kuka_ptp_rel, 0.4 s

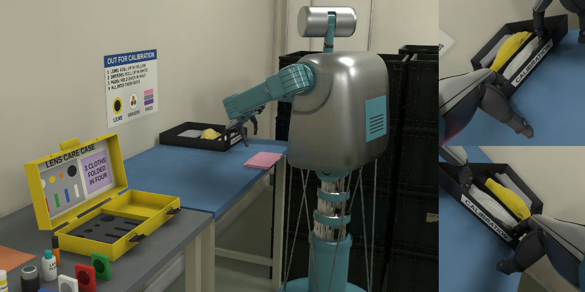R joints 56 34 -51 76 48 -61 13, 609 -228 869, -6 -2 -100, 95 31 -7, 66, tips 15 6 124, 21 87 125, 4 87 125. L joints 71 0 -86 68 34 -72 82, 547 -59 853, -8 -9 -99, -99 -9 8, 96, tips 16 12 123, 21 -95 127, 4 -106 126. Torso joints 327. Base. Camera -891 1751 1462, 63 -74 -26, -76 -65 1

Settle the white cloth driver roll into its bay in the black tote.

R: PTP_REL {A1 1.17, A2 1.09, A3 1.18, A4 0.60, A5 4.19, A6 -1.47, A7 -3.32}
R: GRIP(71.5)
R: SET_thumb({thumb_x 0.0, thumb_y -3.4, thumb_z 0.0})
R: SET_index({index_x 0.1, index_y 2.9, index_z 0.0})
R: SET_middle({middle_x -0.1, middle_y 2.9, middle_z 0.0})
L: GRIP(95.7)
L: SET_index({index_x -0.4, index_y -1.1, index_z -0.3})
